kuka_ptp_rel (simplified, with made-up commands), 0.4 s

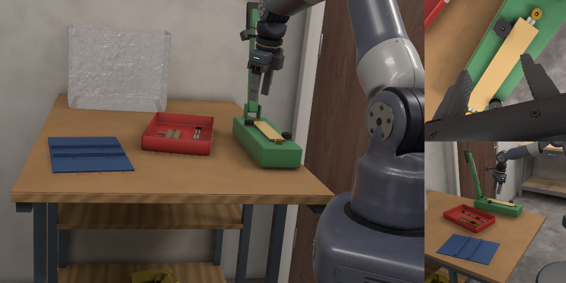R joints 50 43 64 0 63 140, 427 -446 161, 10 -13 -99, -19 -98 11, 60. Torso joints 471. Base. Camera 93 932 402, 30 -92 -26, -94 -33 8

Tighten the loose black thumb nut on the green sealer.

PTP_REL {A1 -0.01, A2 -18.85, A3 23.98, A4 -0.12, A5 -18.18, A6 0.16}
